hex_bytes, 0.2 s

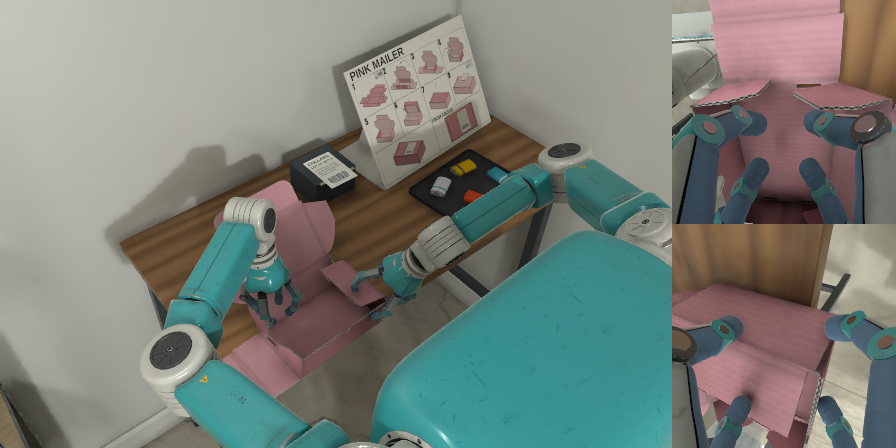R 74 972 801, -50 85 17, -5 16 -99, 77, tips 0 -45 123, 45 0 123, 0 45 124, -45 0 124. L -118 933 732, 12 99 -10, -98 14 14, 39, tips 0 27 123, 25 0 123, 0 -25 123, -25 0 123. Base. Camera 1841, 0 70 72, 100 1 0

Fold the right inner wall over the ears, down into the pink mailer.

8008008008008008006518008008008008008008008008008008008007C88C77E485B83181EBD28007FB7FD80F8008098007E78027E6800808800800800
